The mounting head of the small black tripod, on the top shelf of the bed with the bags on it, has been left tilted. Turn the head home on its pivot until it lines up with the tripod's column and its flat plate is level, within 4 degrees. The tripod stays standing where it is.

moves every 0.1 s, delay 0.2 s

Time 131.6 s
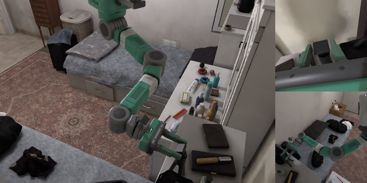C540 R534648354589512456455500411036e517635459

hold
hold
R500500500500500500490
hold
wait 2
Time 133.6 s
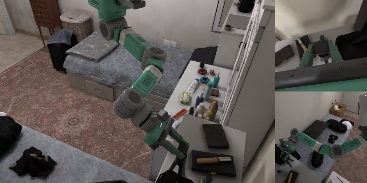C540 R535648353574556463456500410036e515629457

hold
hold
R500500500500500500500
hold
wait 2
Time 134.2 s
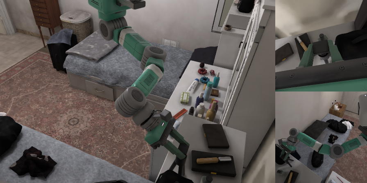C540 R535648353574557464456500410036e515628457

R500500500500500500534
hold
hold
hold
hold
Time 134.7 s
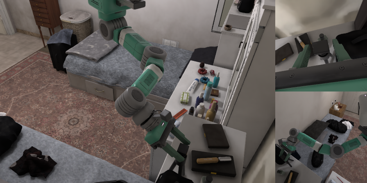C540 R535648353573557464456500410070e515628457

R496498502
R491495505
R483489509
R476482512
R470477514
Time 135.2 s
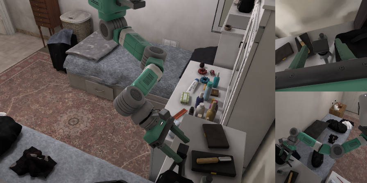C540 R532647355573557464456500410070e515628457

R468475515
R472478513e498489498
R479483511e498490498
R487490507e498493499
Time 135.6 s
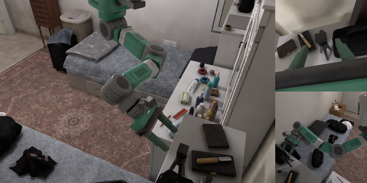C540 R521638360573557463456500410070e515625457

R494497503501500501500
R499500500
hold
hold
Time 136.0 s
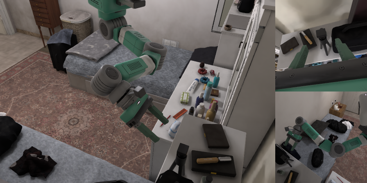C540 R516635363573558464456500410070e515623457

hold
hold
R500499499
hold
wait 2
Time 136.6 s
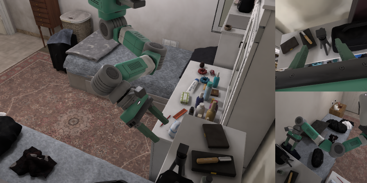C540 R517635362573558464456500410070e514623457

hold
hold
hold
hold
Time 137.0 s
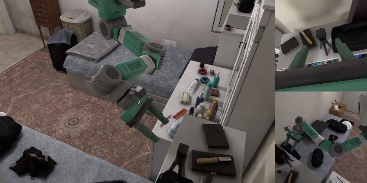C540 R517635362573558464456500410070e514623457

hold
hold
hold
hold
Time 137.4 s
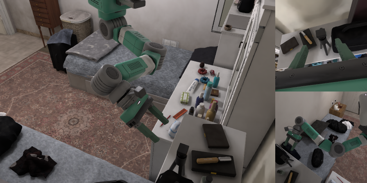C540 R517635362573558464456500410070e514623457

done
